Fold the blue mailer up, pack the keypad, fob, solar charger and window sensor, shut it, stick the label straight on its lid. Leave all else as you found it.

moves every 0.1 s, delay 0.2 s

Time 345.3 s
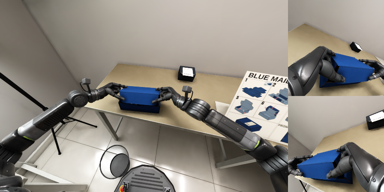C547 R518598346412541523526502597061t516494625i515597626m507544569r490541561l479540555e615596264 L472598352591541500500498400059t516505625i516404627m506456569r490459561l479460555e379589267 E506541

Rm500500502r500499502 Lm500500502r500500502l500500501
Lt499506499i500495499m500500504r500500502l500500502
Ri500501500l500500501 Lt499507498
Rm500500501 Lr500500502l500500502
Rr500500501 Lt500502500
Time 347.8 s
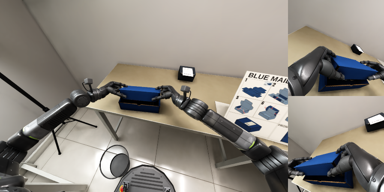C547 R518598350413541528530498595050t515501626i515587627m507544566r490540558l479540553e612598264 L472598355591541504504501400049t516498626i515411628m506456566r490459558l478459553e381591268 E506541

Rm500501498r499501499l500501499 Lm500499498r500499499l500499499
R500500499t500506501 L501500499501500500500t499495500i499502500m500499499r500498499
R500503498504500499500r500501499 L500503498504500500500i500503500
R500507496508500499500t500505500r500502499 L500506497508500499500
R500509495510500499500t500503500i499496500 L500508496510500499500i500504500
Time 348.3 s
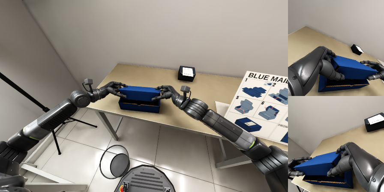C547 R519598350413541528530497595049t516501627i516587627m507545563r490542556l478542551e612598264 L473598355591541505504503400048t516497626i515411628m506455563r490457556l478458551e381592268 E506541

R500509496510500499500 L500509496510500499500t499496500
R500509497510500499500i499495500 L500509496510501498500
R500509497509500499500t499503500 L500508497509501498500t499495500
R500506498506500499500 L500505498506500500500i499504500
hold
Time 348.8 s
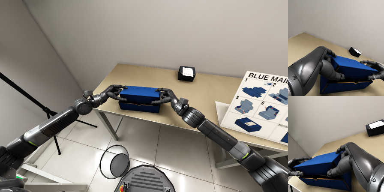C547 R518602348414537535529481594049t516502626i516586627m507545563r490543556l478542551e610606258 L472602354592537511504519402047t516496626i516412627m506455563r490457556l478458551e380593264 E506541

R501501499t500504500
Li500505500
R501500499499500500500t500503500i500496500 L500499500499500500500t500497500i500503500
R501499498496498501500t500501500i500498500e508489506 L500499498496501501500t500499500i500501500
R501498497492497501500t500499500i499500500 L500497496492503502500t500501500i500499500
R501497495490496500500t500499500i499500500 L499496495491504502500
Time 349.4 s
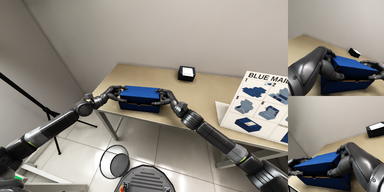C547 R518604348414536537529476593048t516503626i516587627m507545563r490543556l478542551e609608255 L472603353592536513504524403047t516496626i516413627m506455563r490457556l478458551e380593263 E506541

R500497494490496500500 L499497495491504502500
R500497495490496500500 L499497495491504502500
R500497495490496500500i499495501 L500496495490504502500
R501496494490496500500t500502500i499493501 L499495495490504503500i499504501
R501496494491496500500 L499495495491504503500i499504501
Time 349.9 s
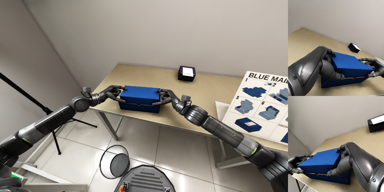C547 R518602345412541525523491597053t516501626i516592626m507545563r490543556l478542551e615598260 L472602351591541501497509400050t516497626i516408627m506455563r490457556l478458551e378588265 E506541

R500496494492496500500i499492500 L499496495492503502500i498504501
R500497493493497499500 L499497493494503502500i499504500
R499499491496498498500i499494500 L499499491497502503500i499504500
R499502488498499496500 L500501487499501504500
R498502486495499495500 L500501486497501506500
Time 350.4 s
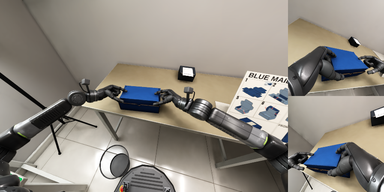C547 R518601342411544512517506598048t516503626i516587627m507545563r490543556l478542551e619589264 L471601348589544489491493401049t516497626i515411628m506455563r490457556l478458551e377585267 E506541

R498501485491499495500e503487507 L499501486493501508500i500501500
R498501485489499495500 L498502486491501508500i500499500
R499503487490499495500 L499502486492501507500
R498503488493499496500i499500500 L500502488494501505500
R499502491495499498500i500501500 L500502491496501503500
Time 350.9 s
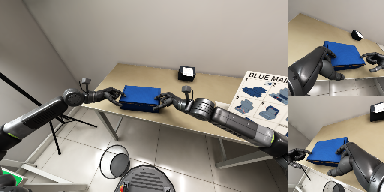C547 R517602335415552505516517597046t516503626i516584627m507545563r490543556l478542551e620584266 L470602341584552483490483402048t516497626i515413628m506455563r490457556l478458551e375580267 E506541

R499503494 L500503494498500502500t500501500i500498499m500500502r500501501l500501501
R500503497i500501500 L500503497i500497499
R500502498i499501500 L501502498
Ri499502500 Lr500500501
Li499498500
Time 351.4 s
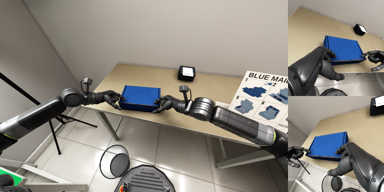C547 R517604331417555500516524596047t516503626i516585627m507545563r490543556l478542551e620583267 L469604337580556479491476403049t516497626i515412627m506455564r490458556l478459551e374578266 E506541

Li499498500
R500499499t500498500i499503500 L500499499t500502500i499496500
R501489497501500498500t500496500i498506500 L499491498501501501500t500504500i499493499
R504479496502500496500i498506500 L497482497502501502500i499493499
R510475502504500494500t500496500i500507499m500499503r500498502l500499502 L496478497503502503500t500504500i500495499m500501503r500500502l501500501
R515478508506501492500t499497499i500506498m499499511r500497510l501497508 L495479497504504505500t500505499i500496499m500501505
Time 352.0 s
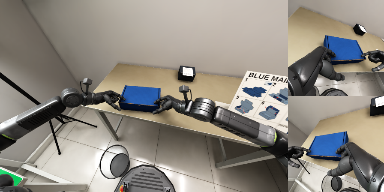C547 R517603330417556500516523596051t516501626i515590627m507545563r490543556l478542551e621582267 L469603336580556479491477403054t516500626i515407627m506455565r490458557l478459552e373577266 E506541

R517484512508503490500t499501500i500503500 L494483501505507507500t499505499i500496499m500501507r500502506l501502505
R517488514509505488500t500514501i501490502m500500505r500499504l501499504 L493486504505510508500t499504499i500496499m500500506
R518491517509505487500t500500499i500502499m500500503r500500502l500500502 L492487505505512509500t500503499m500500504r500501505l500501503
R519492518510505487500t500498498i500500498 L492487505505512509500t500502499i500498499m500500502l500500503
R521492519510505487500t500495498i500500498r500500502e501490503 L492487505506512509500m500500501r500500502l500500502
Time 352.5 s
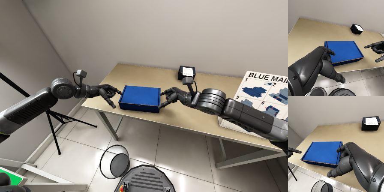C547 R524594334426567509522511597056t515499626i515595627m506543573r490540565l479539558e622576269 L466594336573565477485482403063t515506625i515400625m506456571r490459562l479460555e373573268 E506541

R522492520510505487500t500501499i500497498e501490503 L493487505506512509500t500502500i500498500m500500501
R524492521510505487500t500505500i500499499 L492487506506511510500l500500501
R525493522510505487500t500506500i500497500 L492487506505511510500t500499501i500501501
R525493523510505487500t500506500i500495500 L493487506506512509500t500501500i500499500
R525494522510505487500t500505500 L494488506506512508500t500501500i501500500
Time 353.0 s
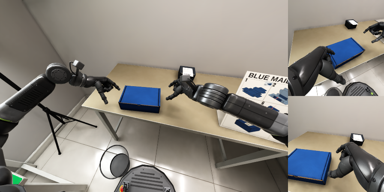C547 R537590347449580530531484594050t515502624i515590625m506543575r490540566l478539560e622571271 L460588339552580470464488407069t515510624i515397624m506456574r490460566l478461559e377573276 E506541

R526494523510506487500t500505500i500496500 L495490507507512508500i500499500
R526494523510506487500t500505500i500495500 L496492508507512507500t500501500i500499500
R525495523510505487500t500504500i500495500e499496503 L496493509507512507500
R525496524510505487500t500504500i500495500 L496493509507512507500
R525496523510505487500t500503500i500495500 L497492509507512506500
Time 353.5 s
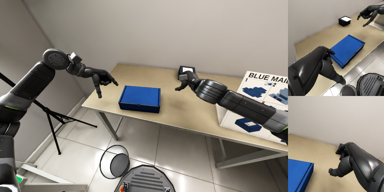C547 R552587360473583549533460586038t515510624i515584625m506543575r490540566l478539560e622570272 L456583344533590470446492416069t515511624i515396624m506456574r490460566l478461559e381572284 E506541

R524497522510505487500t500503500i500495500 L497492509508513506500
R523498521510505487500t500503500i500495500 L497492509508513507500t500501500i500499500
R521499520510505487500t500506500i500495500 L497492510507512507500
R520500519510505487500t500504500i500495500 L497492510507512507500
R520501518510505487500t500506500i500495500e495504505 L497492510508512507500i500499500
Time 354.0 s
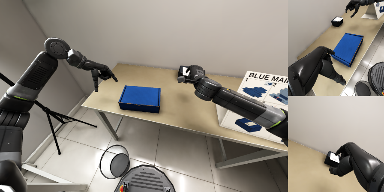C547 R565586373496577563528440575030t515515624i515577626m506543575r490540566l478539560e621571273 L453580349517596477430495429070t515511623i515396624m506456574r490460566l478461559e386570291 E506541

R523502521509505489500i500495500e495503505 L497491510508512507500
R525502523507504491500t500504500i500496500 L498491509507512506500
R516502514504502495500t500504500 L499495505504507503500
R506500504i500496499
Rt500510498i501488497m500500497r500500498l500500498
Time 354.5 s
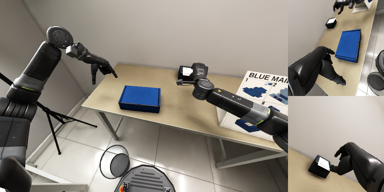C547 R579586386520563575517422561019t515522624i516569626m506543575r490540566l478539560e618573275 L451576356499599489415493448071t515512623i515395624m506456574r490460566l478461559e391567297 E506541

Rt499501500i499500500m500501500r501500500l501500500 L499498498500500500500
Rt500504500i500498500m500501500r500500499
Rt500497501i499506501m500500501r500500501l500500501
hold
hold
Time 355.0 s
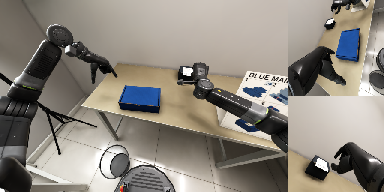C547 R580586387521562576517421559011t515528624i516564625m506544574r491540565l479539559e618573275 L450576356498599490414493449071t515512623i515395624m506456574r490460566l478461559e392566297 E506541

R499498498 L500499499
Rt500499500
hold
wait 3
R504519509506500498500
R507539518512501496500e482528506
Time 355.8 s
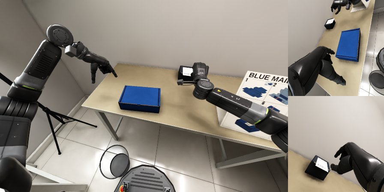C547 R580586387521562576517421559014t515526624i515567625m506544574r490540566l478539560e618573275 L450576356498599490414493449071t515512623i515395624m506456574r490460566l478461559e392566297 E506541

R506547520513501496500e477531508
R505537518512500497500e477526509
R505528516508500498500
R505516515505500499500
R504507514
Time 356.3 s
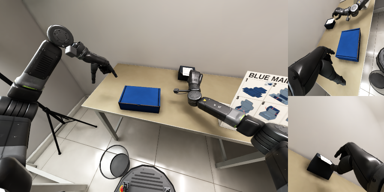C547 R583603396524547585513412545014t515526624i515567625m506543574r490540566l478539560e609585278 L450576356498599490414493449071t515512623i515395624m506456574r490460566l478461559e392566297 E506541

R504502514
R505499514
R505498513 L500499499
R503498508
hold
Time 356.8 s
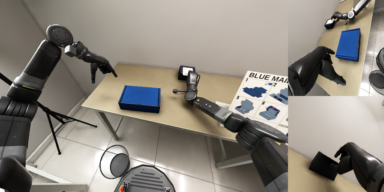C547 R585608404525543587512410541014t515526624i515567625m506543574r490540566l478539560e602588283 L450576356498599490414493449071t515512623i515395624m506456574r490460566l478461559e392566297 E506541

hold
Rt500502500i500499500
Rt500504500i500498500
R501499499t501508499i501494499m500500498r500500498l501500498
Rt500501500i500501500m500500501r499500500l501500500
Rt500504499i500497499m500500499r500500499l500500499
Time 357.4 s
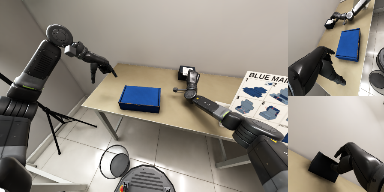C547 R586607407525543587512410541012t515528624i515566625m506543574r490540566l478539560e600587285 L450576356498599490414493449071t515512623i515395624m506456574r490460566l478461559e392566297 E506541

Rt499499501i499501501m500500501r500500501l500500501
Rt499500500
Rt500505499i500496499m500500499r500500499l500500499
Rt500501500i500496500m500500501r500500501l500500501
Rt500502500i500497500r500500501l501500500
Rt501505499i501495499m500500499r500501499l501500499
